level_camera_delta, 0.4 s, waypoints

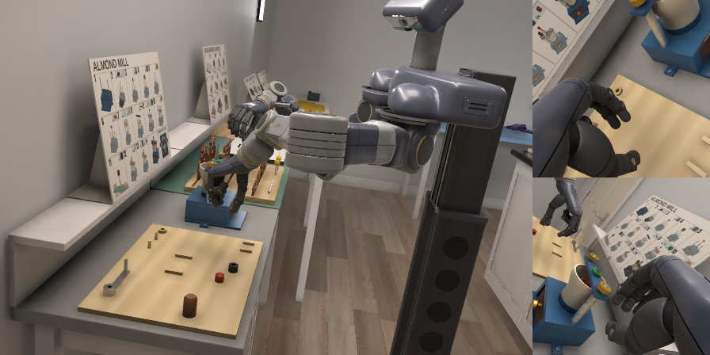R -30 333 1506, -27 85 -45, -39 -53 -75, 20, tips 15 30 124, 21 64 125, 4 64 125, -12 65 122, -28 67 109. L -42 416 1117, 0 100 0, 83 0 -55, 35, tips 15 -22 125, 24 -71 125, 6 -71 125, -10 -40 66, -21 -39 60. Base. Camera 549, 4 29 96, 99 -13 0

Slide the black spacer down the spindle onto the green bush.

R500500500500500500501t500500500i500500499m500501499r500500500l500501500 L535568397500497499501t500500500i500500500m500500500r500500500l500500500 B500500500
